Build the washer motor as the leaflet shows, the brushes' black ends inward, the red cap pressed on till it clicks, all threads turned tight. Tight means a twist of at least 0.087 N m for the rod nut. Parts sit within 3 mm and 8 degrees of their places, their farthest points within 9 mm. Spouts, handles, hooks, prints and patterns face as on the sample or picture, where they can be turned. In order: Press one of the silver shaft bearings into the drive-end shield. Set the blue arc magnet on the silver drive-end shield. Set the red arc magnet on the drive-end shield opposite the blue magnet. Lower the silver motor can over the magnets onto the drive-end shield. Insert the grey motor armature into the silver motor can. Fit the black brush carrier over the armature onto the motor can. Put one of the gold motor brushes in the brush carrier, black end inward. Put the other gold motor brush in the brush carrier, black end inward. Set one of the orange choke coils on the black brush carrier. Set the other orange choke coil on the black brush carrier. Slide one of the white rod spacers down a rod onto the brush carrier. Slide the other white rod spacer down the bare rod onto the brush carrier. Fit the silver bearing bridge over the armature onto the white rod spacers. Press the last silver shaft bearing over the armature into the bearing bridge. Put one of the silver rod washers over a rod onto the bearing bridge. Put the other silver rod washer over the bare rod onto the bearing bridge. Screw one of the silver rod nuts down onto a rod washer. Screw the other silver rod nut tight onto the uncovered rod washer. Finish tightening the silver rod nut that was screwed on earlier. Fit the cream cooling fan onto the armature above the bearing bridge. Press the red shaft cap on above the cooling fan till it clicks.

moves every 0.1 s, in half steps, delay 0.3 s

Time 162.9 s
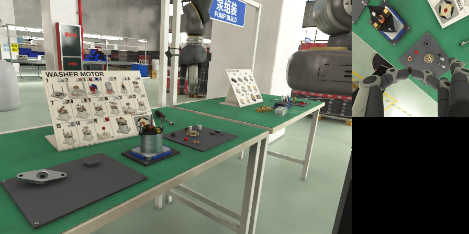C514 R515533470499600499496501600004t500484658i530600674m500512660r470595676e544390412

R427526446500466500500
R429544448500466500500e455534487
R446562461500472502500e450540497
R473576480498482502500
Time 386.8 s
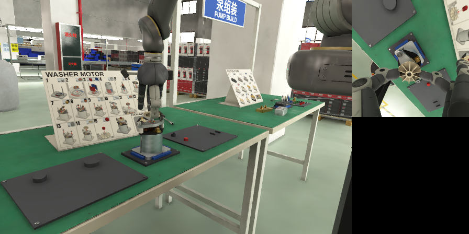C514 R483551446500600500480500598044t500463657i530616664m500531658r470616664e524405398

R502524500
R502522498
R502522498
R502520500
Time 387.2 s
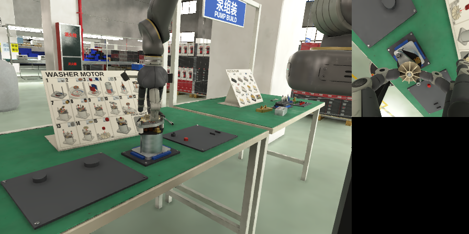C514 R483553446500600500480500598044t500463657i530616664m500531658r470616664e523406399

R502520500
hold
hold
R502508500
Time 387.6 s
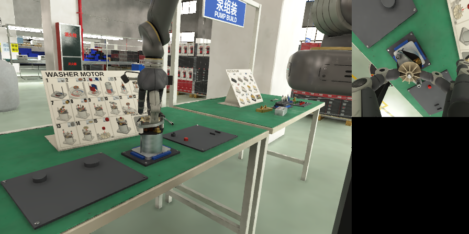C514 R483554446500600500480500598045t500463656i530616664m500531657r470616664e522407400

R502498500t500503501m500497501
R500498500t500501500m500499500
Rt500499500m500501499
R500500500t500498501m500502501
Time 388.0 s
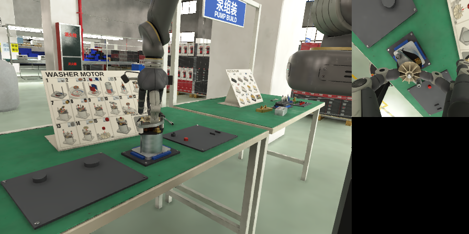C514 R483554446500600500480500598045t500463657i530616664m500531658r470616664e522407400

R500498500t500496505m500503504
Rt500497505m500503505
hold
Rt500499502i500504497m500502503r500504497
Rt500500502i500507495m500503503r500506495
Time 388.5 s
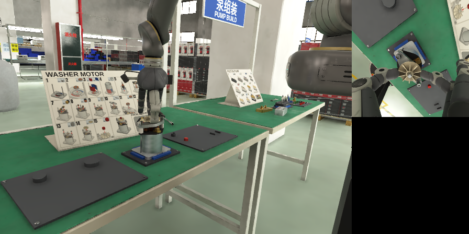C514 R483554445500600500480500598050t500461660i530616664m500534661r470616664e522407399

Ri500507494r500507494
Ri500505496m500502502r500505495
Ri500503497
Ri500505496
hold
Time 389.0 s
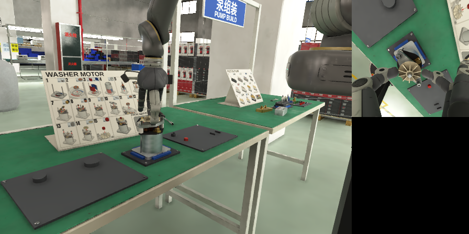C514 R483554445500600500480500598055t500460664i530621661m500538666r470622659e522407399

Rt500499500i500503497r500501500
R500490500i500500499
R500476500
R502458502
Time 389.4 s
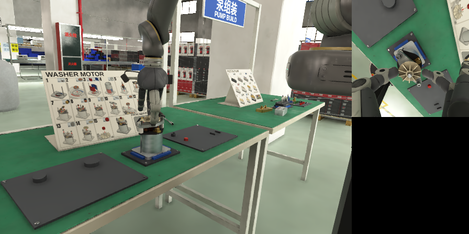C514 R483554445500600500480500598056t500460664i530624658m500539666r470624657e522407399

R508446508t500502498i500502499m500496494
R528448530t500513494m500488494
R551458555t500512494m500488495r500500499e529472520
R564474570i500499501m500490498
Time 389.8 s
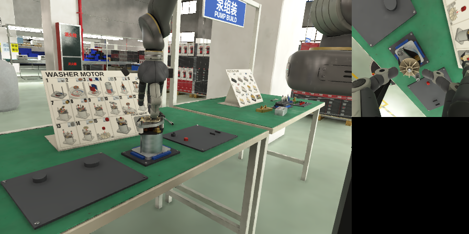C514 R483547446500600500480500598056t500459664i530623657m500539666r470624657e525404398

R566490572m500489499
R568502572t500502499m500494499
R568514572t500502501m500495500
R562534567t500506501m500497500
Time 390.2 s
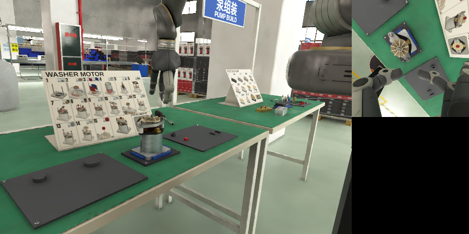C514 R495539458500600500480500598032t500470658i530625657m500526660r470621660e532397402

R553556557t500505500
R543574544t500505500
R532586532500502500500t500504500
R519586521t500500499m500497499r500505496
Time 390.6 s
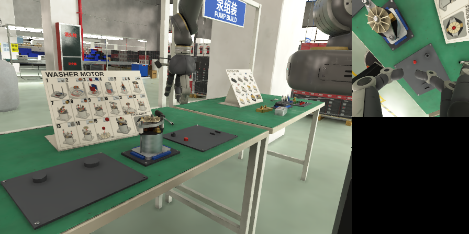C514 R509545473500600500480500598023t500474658i530625657m500520660r470619662e534398414

R511580511t500504497i500497503m500492496r500502498
R506568506t500501499i500499500m500498499r500505496
R502552502t500505498i500497502m500494497r500501499
R500534500t500501501i500502498m500505502r500505496
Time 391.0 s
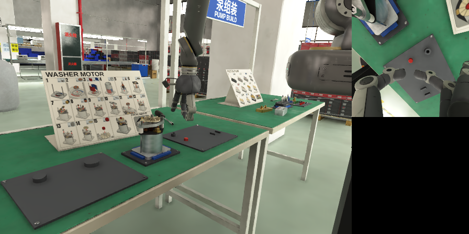C514 R515563480500600499481501598017t500477658i530625657m500518660r470620661e529408429

R500520500r500505496
R500510500
Rr500502498
Rm500501501
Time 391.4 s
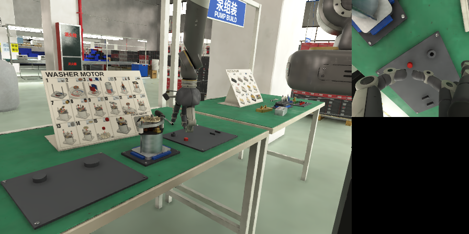C514 R515573480500600499481501598011t500480657i530623658m500515658r470621660e527416436

Rr500502498
hold
R502506500
R502514500r500503497
R500520500
R500524500
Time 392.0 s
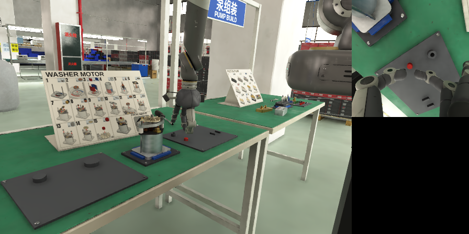C514 R515574480500600500481500598016t500479657i530625656m500519660r470622659e527417437

R500522498
R500518500
R500512500
R502508500
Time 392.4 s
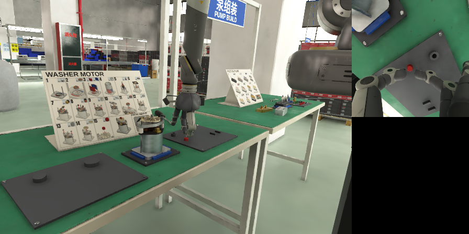C514 R516578480500600500481500598016t500479657i530625656m500519660r470622659e526420439

hold
hold
hold
Rt500505501m500495500r500503497
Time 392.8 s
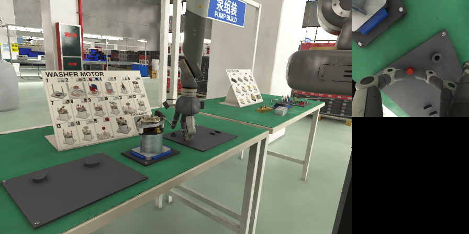C514 R516581480500600500481500598016t500479657i530625656m500519660r470622659e525422441

hold
Rm500495500
Rt500504500m500495500r500503497
Rt500501498i500499501m500496498
R500502500t500504497i500494505m500491495r500499500
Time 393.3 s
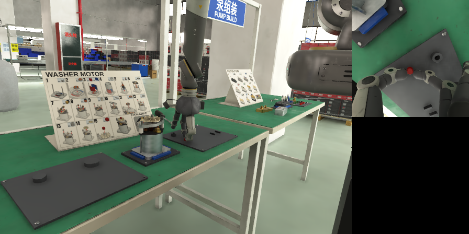C514 R516581480500600500481500598010t500482658i530625656m500516660r470622660e526422441

Rt500507494i500493506m500486491r500496503
Rt500508494i500493506m500486491r500493505
Rt500510494i500492506m500485491r500494504
Rt500510495i500492506r500496503
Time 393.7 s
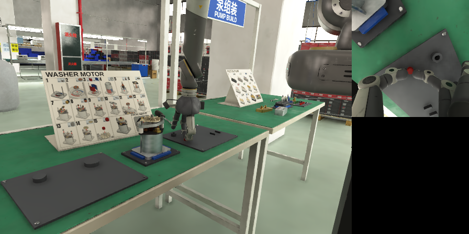C514 R516581480500600500481500598009t500482658i530622659m500515661r470619662e526422441

Ri500492506
Ri500492505r500499501
Ri500492505
R500498498i500492505r500498501
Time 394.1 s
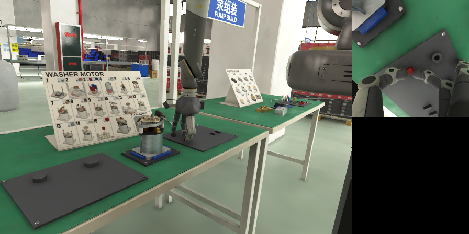C514 R516581480500600500481500598009t500482658i530613666m500515660r470610669e526422441

R500490498i500492505
R500476500500498500500i500492505
R500460500500494500500r500497502
R498438500498490500500m500485492r500495503e508458463
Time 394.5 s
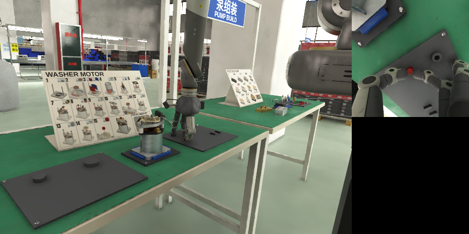C514 R516581480500600500481500598009t500482659i530606671m500515660r470608670e526422441

R498420498498484498500e513448453
R492410492500480498500r500498501
R489404489500480500500r500498501
R483404481498478498500
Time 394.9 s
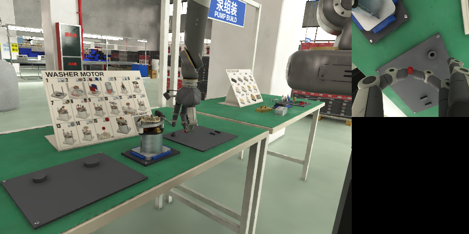C514 R515570480500600500475500597009t500483659i530600675m500515660r470605672e527415436

R477408475498476498500
R466416464498476498500
R455428452498476498500r500498501
R443450441498476498500
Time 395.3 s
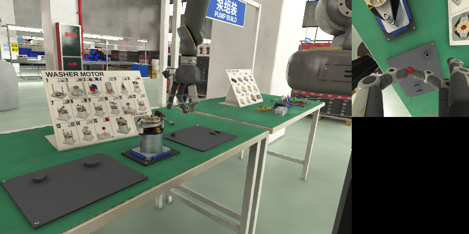C514 R512549476500600500459500591009t500482659i530599675m500515660r470602673e534401425

R436474434500476498500
R432492430500476498500
R430502428498478500500
R436514432498480500500
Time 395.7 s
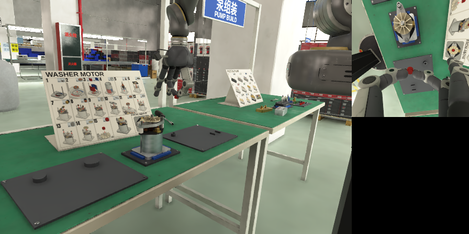C514 R502535465501600499443501582009t500482659i530599675m500514660r470601674e539393413

R445524441500482500500
R459534456500486500500
R477540477498492500500e470526494
R492538492498496500500e476522501
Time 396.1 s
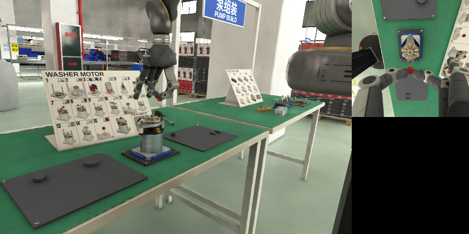C514 R487537450502600499431502572009t500482659i530599675m500514660r470601674e536394406

R498526498
R500512500500500502500
hold
hold
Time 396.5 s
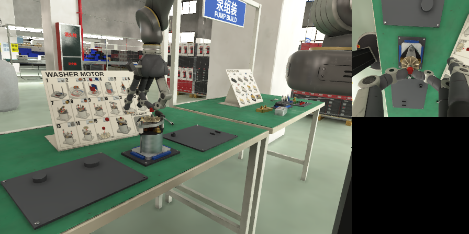C514 R483545445503600498426503568009t500482659i530599675m500514660r470601674e529400404

hold
R502500500t500511493i500501499m500483490r500499500
R502504500t500515490m500478486
R502508502i500500499m500477486r500498500
R500510502t500516490i500498501r500497501
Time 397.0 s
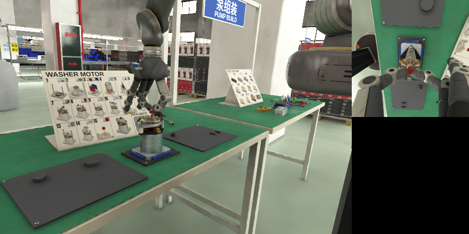C514 R483546445502600498426502568009t500482659i530599675m500514660r470601674e529400404

R500510500i500497501r500496502
R500510498i500496502m500476485
R500510498r500497501
R500510500
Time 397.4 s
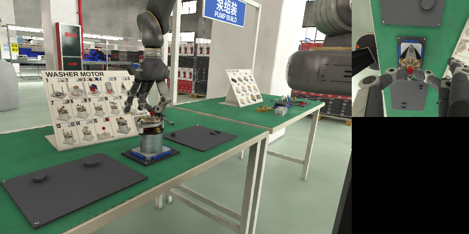C514 R483547446502600498427502568009t500482659i530599674m500514660r470598675e528401405

R500510500m500478487
R500514500t500512493i500501499m500481489r500502499
R502518500t500510495i500503498m500484492r500505498
R502520500t500507496i500506497m500488494r500507497
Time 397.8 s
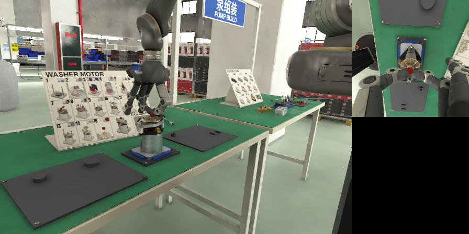C514 R483549445502600498427502568006t500484658i530595676m500514660r470594676e527402405

R502524500t500505498i500509495m500491496r500509495
R502526500t500503499i500511494m500494498r500511494
R502528498i500512493r500512493
R502528498t500503501i500510494r500510494
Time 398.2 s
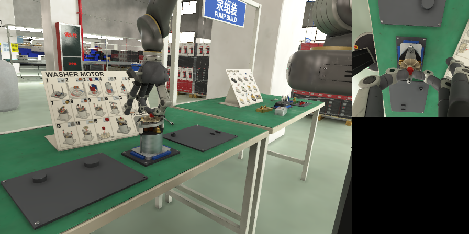C514 R483549445501600499427502568007t500484657i530598675m500514659r470598675e527402406

Ri500507495r500507495
hold
Ri500503498r500503498
R502524500
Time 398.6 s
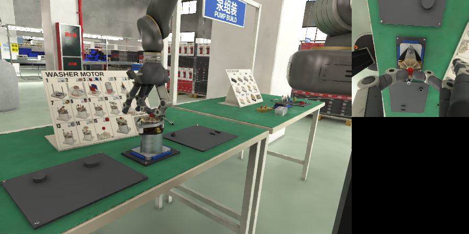C514 R483550445501600499427501568008t500483655i530611668m500515657r470611668e526403406

R502512500
R502500498t500503501m500495500
R502498498t500501500m500498500
Rt500499499m500501499
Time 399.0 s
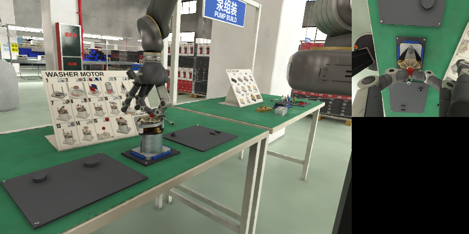C514 R483550446501600499427502568008t500483655i530616664m500514657r470616664e526403406

Rt500497498m500503498
Rt500496499m500504499
Rt500494501m500506500
R500496500t500491503i500504497m500509502r500504497
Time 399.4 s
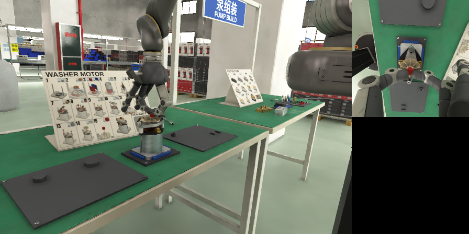C514 R483550445502600499427502568007t500484656i530616664m500514658r470616664e527402405

Rt500488504i500506495m500512504r500506495
Rt500486505i500507494m500514505r500507494
Rt500485505i500506495m500517505r500506495
Rt500486505m500510503
Rt500488504m500499500
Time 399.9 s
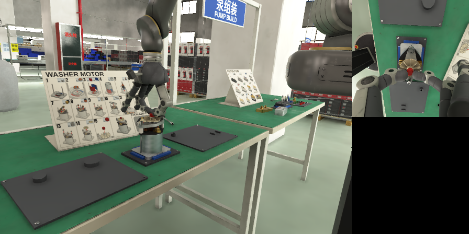C514 R483550445502600499427502568008t500483654i530618662m500514656r470618662e527403405

Rt500489504
hold
hold
R506498496t500492504
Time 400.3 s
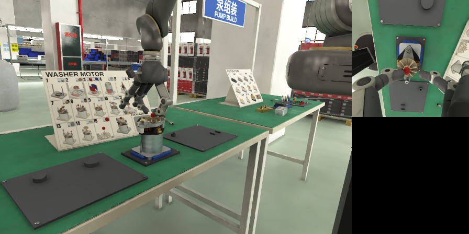C514 R482549446501600499427502568031t500474657i530624657m500529661r470624657e527402405

R506492496t500493504
R504482496t500494504m500499500
R504472498t500490502m500505500
R506458498t500489499m500508499
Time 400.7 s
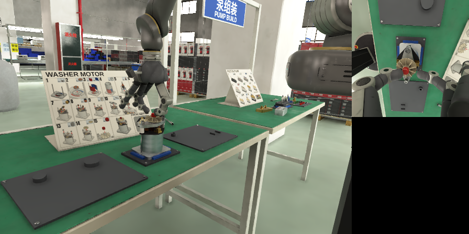C514 R482549446501600499427502568031t500471658i530624657m500525660r470624657e527402405

R506450498t500497498m500508500
R514442495t500502498
R525436489t500504498m500502500
R537438482
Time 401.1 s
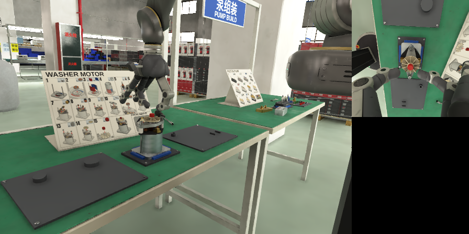C514 R483543445501600499426502568042t500462661i530624657m500528660r470624657e531398404

R547446479t500502499
R549460479
R545472481
R533484484
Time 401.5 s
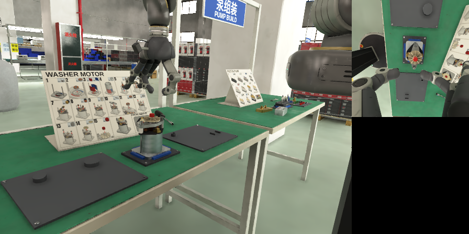C514 R488529443501600499426502568046t500463658i530624657m500533660r470624657e541389400

R522492491
R510498495
hold
hold
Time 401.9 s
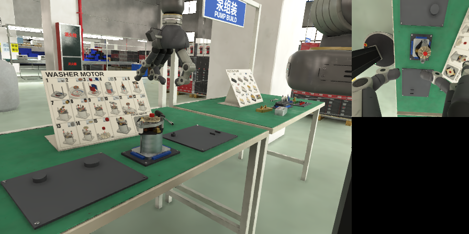C514 R498522439501600499426501568045t500464658i530624657m500533660r470624657e552383398

hold
hold
hold
hold
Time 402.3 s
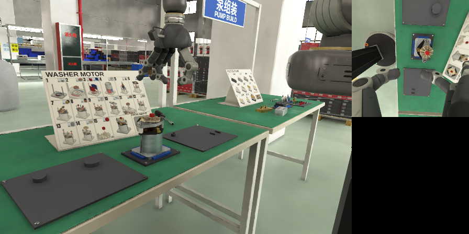C514 R499522438501600499427502568045t500464658i530624657m500533660r470624657e553382398

hold
hold
hold
hold
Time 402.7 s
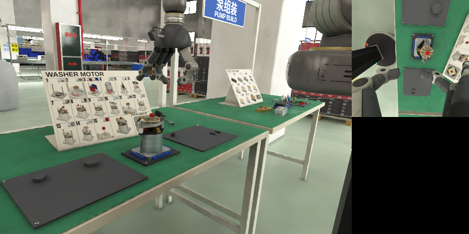C514 R499522438502600498427502568045t500464658i530624657m500533660r470624657e553382398

hold
hold
hold
hold
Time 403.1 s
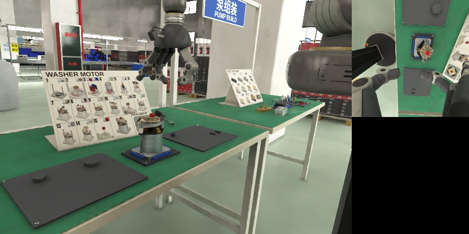C514 R499522438502600498427502568045t500464658i530624657m500533660r470624657e553382398

done
